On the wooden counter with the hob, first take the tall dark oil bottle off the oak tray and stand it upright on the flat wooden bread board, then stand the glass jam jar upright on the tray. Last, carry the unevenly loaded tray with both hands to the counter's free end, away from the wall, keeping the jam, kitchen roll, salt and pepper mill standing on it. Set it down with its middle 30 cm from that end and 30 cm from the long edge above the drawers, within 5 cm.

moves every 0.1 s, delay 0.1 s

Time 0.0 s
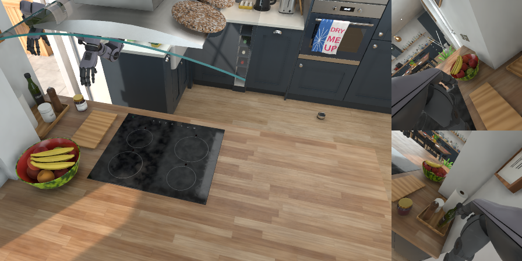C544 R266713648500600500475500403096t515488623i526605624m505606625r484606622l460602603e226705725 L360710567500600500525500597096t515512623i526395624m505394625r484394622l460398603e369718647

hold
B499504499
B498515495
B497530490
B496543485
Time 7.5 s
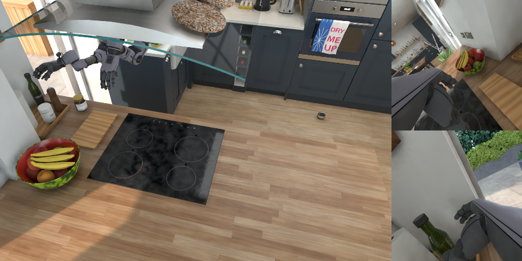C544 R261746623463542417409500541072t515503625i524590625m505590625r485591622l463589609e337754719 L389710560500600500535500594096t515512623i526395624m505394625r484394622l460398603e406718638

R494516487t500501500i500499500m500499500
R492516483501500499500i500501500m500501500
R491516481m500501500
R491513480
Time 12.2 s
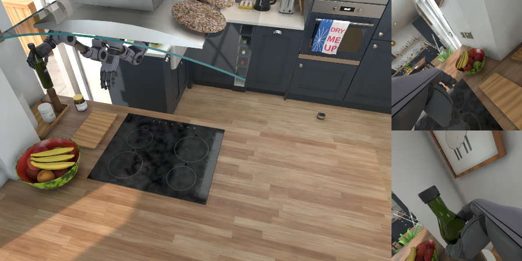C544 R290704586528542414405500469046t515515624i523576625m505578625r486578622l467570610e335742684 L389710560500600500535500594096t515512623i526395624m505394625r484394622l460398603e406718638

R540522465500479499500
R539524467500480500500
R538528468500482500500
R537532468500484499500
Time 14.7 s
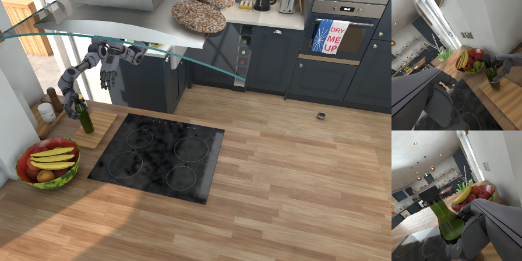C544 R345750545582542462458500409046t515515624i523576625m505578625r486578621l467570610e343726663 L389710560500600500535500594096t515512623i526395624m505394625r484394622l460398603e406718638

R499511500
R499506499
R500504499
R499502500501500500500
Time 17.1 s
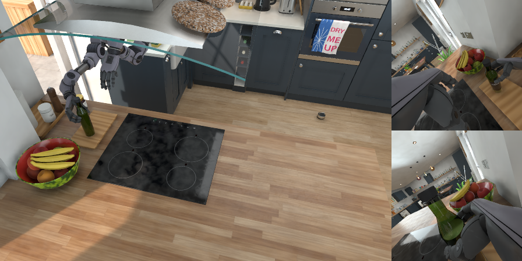C544 R345756545582542462458500409053t516512624i523579626m505581626r486580621l467573610e341724662 L389710560500600500535500594096t515512623i526395624m505394625r484394622l460398603e406718638

Ri501508500m500506500l497512500
Rt500497500i500503500m500502500r500503500
Rt500501500l499503500
Rt500501500i500501500m500500499r500501500l500502500
R497500501t500497500i500504500m500504500r500504500l499505499
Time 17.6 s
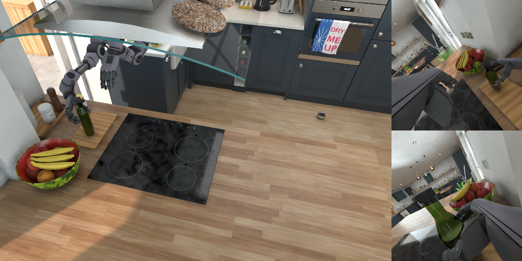C544 R345756545582542462458500409067t515505624i524587626m505587626r486587621l464586610e341724662 L389710560500600500535500594096t515512623i526395624m505394625r484394622l460398603e406718638

R494500503t499493500i501508500m500508500r499508500l499507498
R488498506t500490500i501510500m500510500r499510500l498508497
R481494510t500492500m500508500
R475491515501499502500
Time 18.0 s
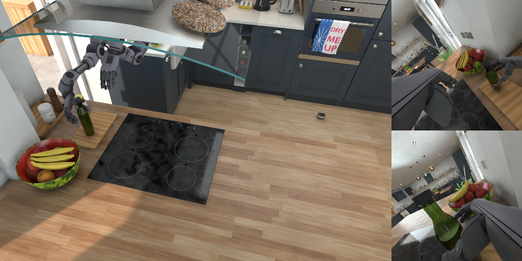C544 R343756546582542462458500409076t515501624i525592626m505592626r485593622l463592608e340725663 L389710560500600500535500594096t515512623i526395624m505394625r484394622l460398603e406718638

R473491520502496505500
R475490525502493511500r500501500
R479491530503489516500
R484493534505486521500
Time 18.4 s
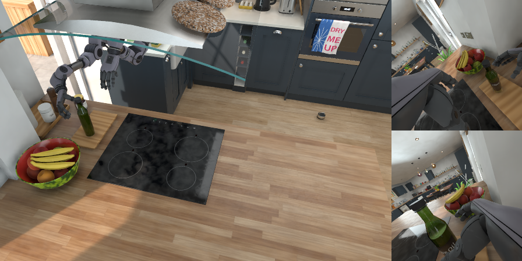C544 R331752555580550467463498407088t515495624i525598626m505599626r485598621l462596606e334730668 L389710560500600500535500594096t515512623i526395624m505394625r484394622l460398603e406718638

R487494537506483525500
R489495538506482525500
R489497539505482526500
R491502540503482525500
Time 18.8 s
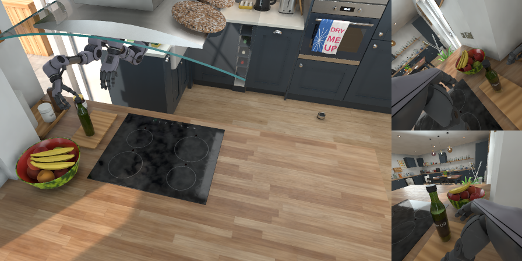C544 R324750571563577488486496401088t515495624i525598626m505599626r485598621l462596606e332732672 L389710560500600500535500594096t515512623i526395624m505394625r484394622l460398603e406718638

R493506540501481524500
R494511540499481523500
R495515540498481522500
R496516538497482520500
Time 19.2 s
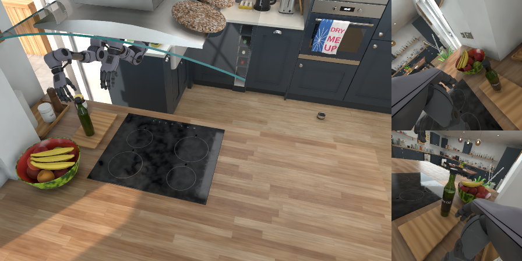C544 R318753590531595501514496401088t515495624i525598626m505599626r485598621l462596606e334738678 L389710560500600500535500594096t515512623i526395624m505394625r484394622l460398603e406718638

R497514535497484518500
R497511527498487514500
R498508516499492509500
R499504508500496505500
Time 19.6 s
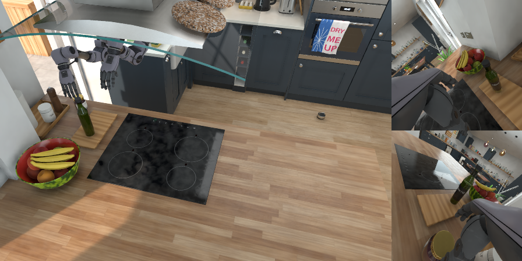C544 R316759604505600500537498407088t515495624i525598626m505599626r485598621l462596606e339745689 L389710560500600500535500594096t515512623i526395624m505394625r484394622l460398603e406718638

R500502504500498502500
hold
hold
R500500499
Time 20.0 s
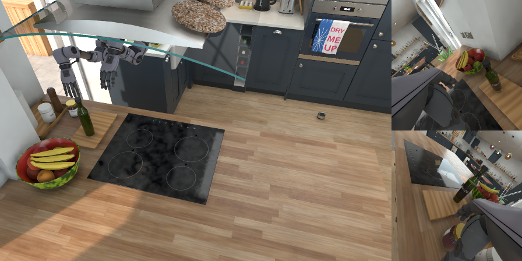C544 R315761607500600500540500408088t515495624i525598626m505599626r485598621l462596606e340746690 L389710560500600500535500594096t515512623i526395624m505394625r484394622l460398603e406718638

R499500496
R497500491500499500500t500502500i500499500m500499500r500498500l500499501
R495501484t500504500i500496500m500496500r500496500l501497501
R492502479t500508501i500497501m500498500
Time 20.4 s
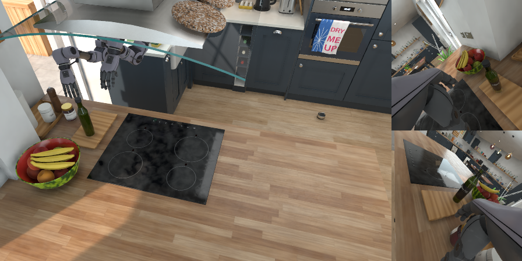C544 R315761605500600500541500409087t515496624i525598626m505599626r485598621l462596606e339745689 L389710560500600500535500594096t515512623i526395624m505394625r484394622l460398603e406718638

R492507478t500501500i500501500l500502499
R492513480t499500500i500501500l500501500
R495519487500500500500t500508501i500496500m500498500l500500501
R497521493t500499500i500501500m500499500
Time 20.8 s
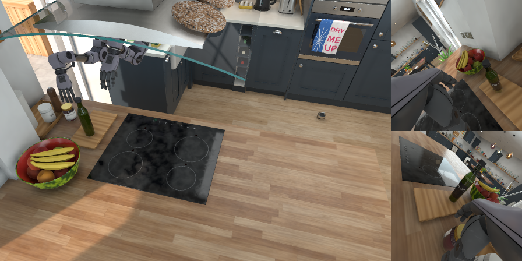C544 R311764596500600500541500409082t515500625i525596626m505596626r485595621l462595606e336741682 L389710560500600500535500594096t515512623i526395624m505394625r484394622l460398603e406718638

R499521498i500499500m500498500
R500518500t500502500i500499500
R500520503t500512500i500494500m500499501
R500520505t501518500i500492501m500498503r500495500l501496502
